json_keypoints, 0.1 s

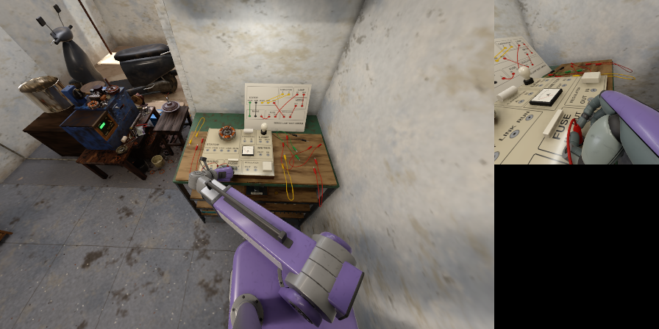R 538 296 918, 75 0 -67, 0 -100 0, 0, tips 21 36 104, 19 58 102, 7 33 77, -8 29 70, -17 31 61. Base. Head 2 55. Camera 28 175 1666, 58 2 -82, 4 -100 0
{"arm": {"points": [448.8, 296.2, 997.6, 538.2, 306.3, 917.6, 538.2, 286.3, 917.5], "thumb": [20.5, 36.1, 104.4], "index": [19.2, 57.9, 102.3], "middle": [6.8, 32.9, 77.2], "ring": [-8.1, 29.2, 69.6], "little": [-17.3, 30.8, 61.4]}, "base": [0.0, 0.0, 0.000], "head": [0.038, 0.953]}

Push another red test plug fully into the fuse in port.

{"arm": {"points": [448.9, 296.2, 995.9, 538.4, 308.7, 915.9, 538.4, 283.6, 915.9], "thumb": [17.4, 29.8, 105.9], "index": [18.2, 65.5, 105.4], "middle": [5.8, 35.6, 85.6], "ring": [-8.6, 29.8, 72.4], "little": [-17.3, 31.7, 69.1]}}
